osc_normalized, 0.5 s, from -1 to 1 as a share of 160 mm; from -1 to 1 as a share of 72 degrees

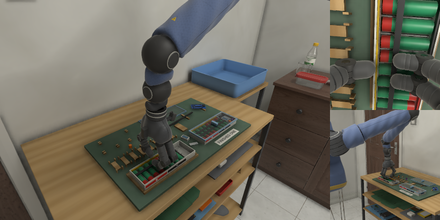R 669 -25 37, 7 0 -100, -100 4 -7, 21, tips 0 -24 159, 15 19 157, -15 18 157. Base. Camera 288 308 520, 61 -61 -50, -70 -71 1

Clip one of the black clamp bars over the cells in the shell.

[0.003, -0.005, 0.131, 0.000, 0.000, 0.000, 0.86, 0.000, 0.045, -0.014, 0.000, -0.020, -0.013, 0.000, -0.020, -0.012, 0.000, 0.000, 0.000]
